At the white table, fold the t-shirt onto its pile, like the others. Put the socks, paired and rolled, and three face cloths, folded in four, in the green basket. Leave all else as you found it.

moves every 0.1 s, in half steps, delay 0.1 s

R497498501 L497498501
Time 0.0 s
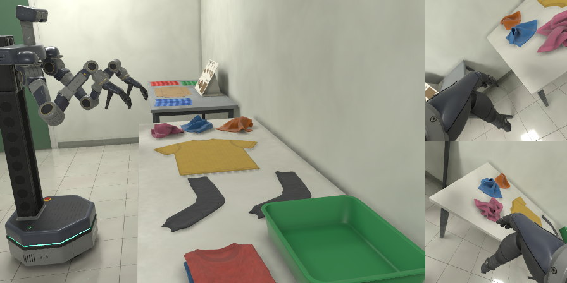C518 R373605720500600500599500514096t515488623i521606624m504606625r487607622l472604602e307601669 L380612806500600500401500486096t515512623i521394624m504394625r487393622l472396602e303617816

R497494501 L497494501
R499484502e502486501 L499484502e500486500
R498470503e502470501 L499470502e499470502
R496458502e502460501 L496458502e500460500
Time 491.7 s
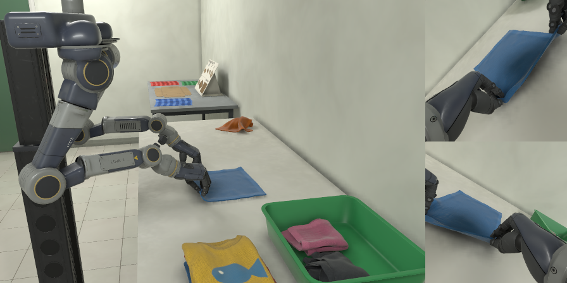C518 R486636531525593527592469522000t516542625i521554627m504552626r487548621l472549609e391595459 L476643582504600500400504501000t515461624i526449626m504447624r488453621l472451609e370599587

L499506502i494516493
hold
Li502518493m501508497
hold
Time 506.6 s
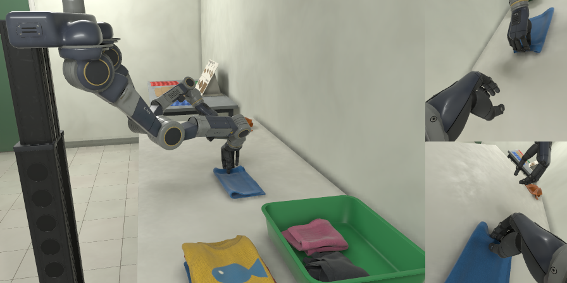C518 R512642590500600500479500598010t515532625i522557627m504558626r487561621l472559609e461581518 L492621648500600500409500542029t515475624i521431626m504431625r487430622l472428609e426597607

Rt500504499i499494499m500494500r500496500l501495500
Ri499497499m500493499r500496500l500495500
R497508493t500510498i499494498m500497499r500493500l500494500
Rt502521494i499489496m500496497r500491500
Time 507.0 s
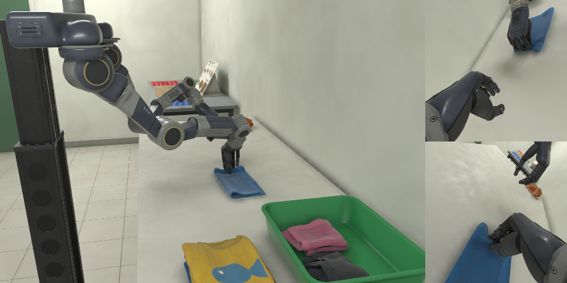C518 R512642590500600500479500598007t515532626i521554627m504555627r487557621l473554609e461582518 L492621649500600500409500542029t515475624i521431626m504431625r487430622l472428609e426597607

Rt503531489i499486494m500494496
Rt503533486i499484493m500492496
hold
hold
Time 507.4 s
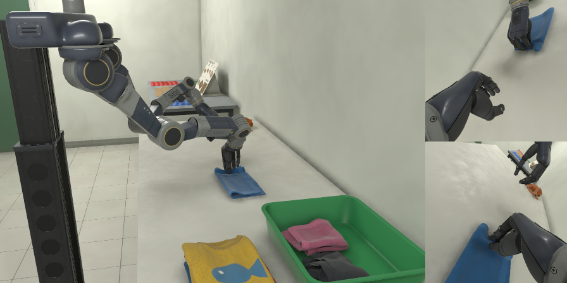C518 R512642590500600500479500598003t515533626i520551626m504553625r487548622l473549609e461582518 L492621648500600500409500542029t515475624i521431626m504431625r487430622l472428609e426597607

Rt505532487
R499498497
R499492494
R498482492
R498470489502500501500
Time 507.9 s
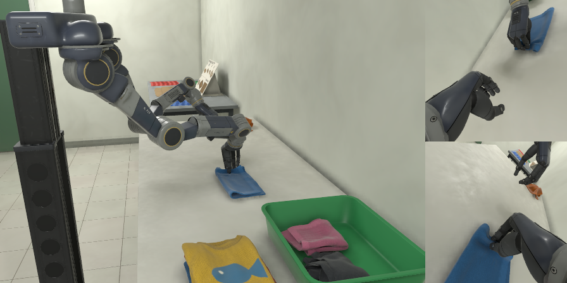C518 R512641589500600499478501598003t513533625i517551625m503552625r487547622l473549609e461582518 L493621649500600500409500542029t515475624i521431626m504431625r487430622l472428609e426597607

R499462490
R501460484506498502500
R506460473512498503500
R508460465517498504500
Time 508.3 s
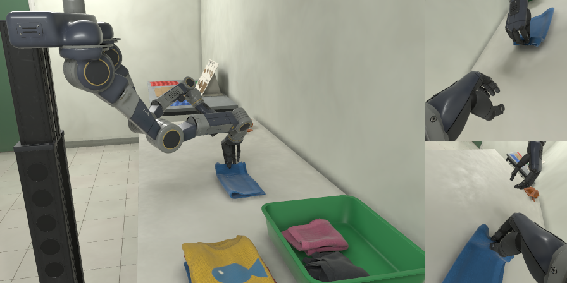C518 R512634587500600502478498597003t513534625i517551625m503552625r487547621l473549609e460584516 L492621649500600500409500542029t515475624i521431626m504431625r487430622l472428609e426597607

R508460465518498505500
R511468457518498505500
R513478446520498506500
R513484439522498507500
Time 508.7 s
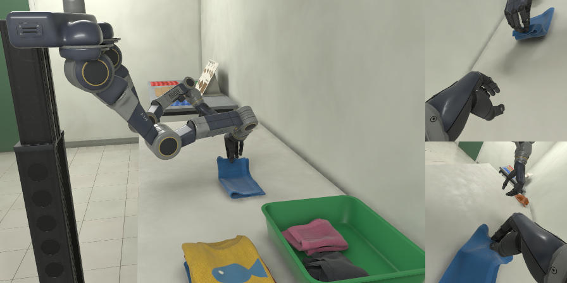C518 R514626580497599515477484596003t513534625i517551625m503552625r487547621l473549609e459587511 L493621648500600500409500542029t515475624i521431626m504431625r487430622l472428609e426597607

R514486438522498507500
R510490454517498504500
R504494479
hold
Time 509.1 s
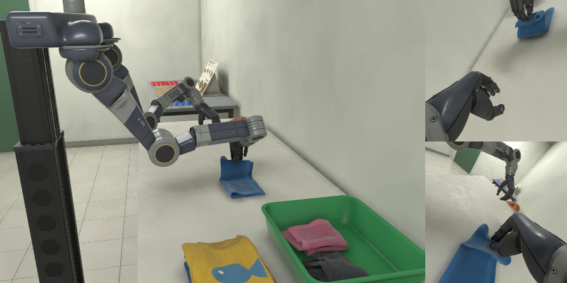C518 R517623568493595530476469592002t513534625i517551625m503552625r487547621l473549609e459589505 L493621648500600500409500542029t515475624i521431626m504431625r487430622l472428609e426597607

hold
hold
R498500499
R500502493502500501500
